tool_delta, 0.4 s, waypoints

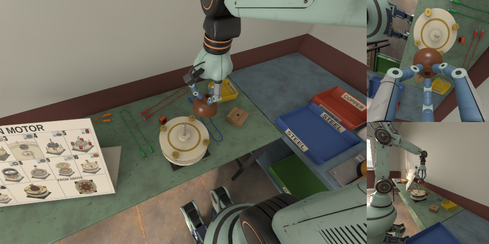R 72 338 332, -1 100 -1, -30 0 95, 21, tips 0 -19 146, 16 9 146, -16 9 146. Base. Head -25 55. Camera 623, 0 82 57, 100 0 0

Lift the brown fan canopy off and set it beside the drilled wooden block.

R406488495500499564485t500516492i483489490m518488489 B500500500 E499500
